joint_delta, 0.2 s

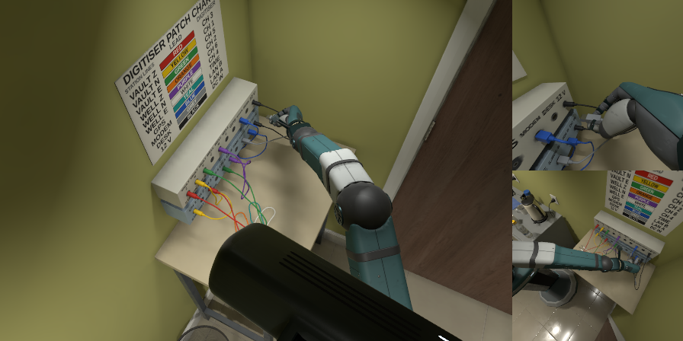R joints -39 48 77 -5 63, 649 529 1102, 9 76 -64, 99 -11 1, 0, tips 15 38 124, 16 60 125, 7 45 63. Torso joints 713. Base. Camera -100 179 2004, 49 29 -82, 45 -89 -4

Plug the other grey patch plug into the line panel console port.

R484552410538494501t504527487i506472487m500500501
